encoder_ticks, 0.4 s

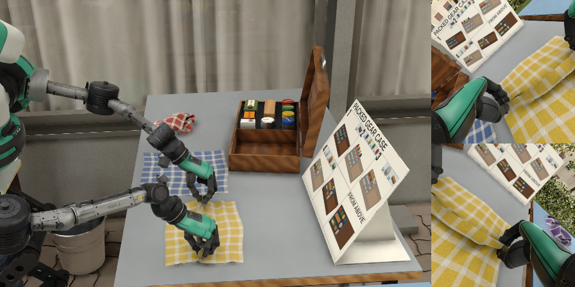R joints 74 55 -76 89 52 -52 41, 622 -267 842, 2 1 -100, 100 4 2, 0, tips 16 38 122, 23 52 124, 6 51 124, -10 42 56, -22 42 51. L joints 80 10 -81 70 39 -68 60, 627 -46 856, 1 0 -100, -100 10 -1, 0, tips 16 -41 123, 24 -57 125, 6 -56 124, -10 -43 56, -22 -41 51. Torso joints 234. Base. Camera 621 -1340 1702, 4 89 -46, 100 -6 -3
2885,2670,1180,3063,2642,1457,2517,0,16,38,122,23,52,124,6,51,124,-10,42,56,-22,42,51,2954,2165,1127,2848,2497,1275,2729,0,16,-41,123,24,-57,125,6,-56,124,-10,-43,56,-22,-41,51,234,0,0,2048

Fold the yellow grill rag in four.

2907,2686,1199,3088,2668,1426,2499,0,17,49,118,22,45,121,5,45,121,-10,43,56,-21,41,51,2981,2175,1150,2880,2515,1236,2713,0,17,-50,119,23,-50,123,6,-51,122,-10,-43,57,-22,-41,51,234,0,0,2048
